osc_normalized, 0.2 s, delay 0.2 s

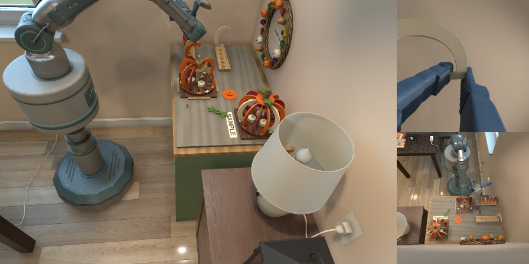R 598 310 1177, -28 96 10, 33 0 94, 18. Base. Camera 555 -988 1755, 10 63 -77, 99 -8 6

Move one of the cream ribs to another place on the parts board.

[0.003, 0.000, -0.002, 0.000, 0.000, 0.000, 0.79, 0.268, 0.000, -0.002]
